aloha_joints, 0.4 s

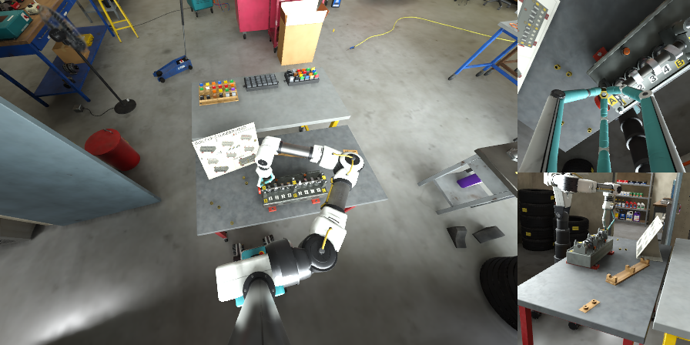R joints 87 48 -92 108 -94 86 44, 452 -143 183, 0 0 -100, -96 -29 0, 12, tips 0 -12 199, 11 6 199, -11 7 199. Torso joints 432. Base. Camera 44 -24 1137, 45 -10 -89, -23 -97 0
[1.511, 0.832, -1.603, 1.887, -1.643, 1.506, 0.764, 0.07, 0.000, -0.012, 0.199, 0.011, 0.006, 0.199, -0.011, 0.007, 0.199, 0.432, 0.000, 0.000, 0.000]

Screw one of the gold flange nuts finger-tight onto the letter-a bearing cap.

[1.494, 0.829, -1.580, 1.886, -1.652, 1.520, 1.851, 0.00, 0.000, 0.000, 0.195, -0.008, -0.003, 0.191, 0.005, -0.004, 0.192, 0.431, 0.000, 0.000, 0.000]
